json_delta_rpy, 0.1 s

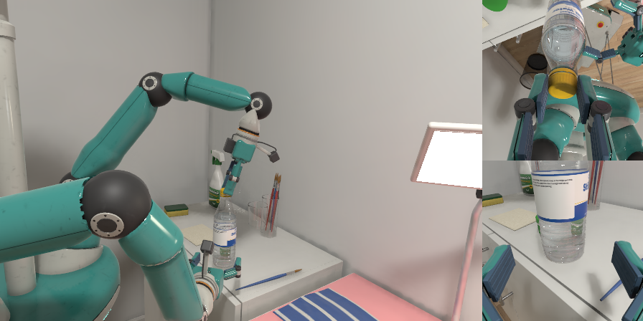R 440 212 89, 0 100 0, 100 0 0, 96. L 445 282 264, -29 -11 -95, 34 -94 0, 30. Camera 612 -500 488, -17 97 -18, 98 18 4

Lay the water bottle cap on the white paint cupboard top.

{"right": {"position": {"x": -0.3, "y": 3.6, "z": -0.2}}, "left": {"grip": 0.00}}
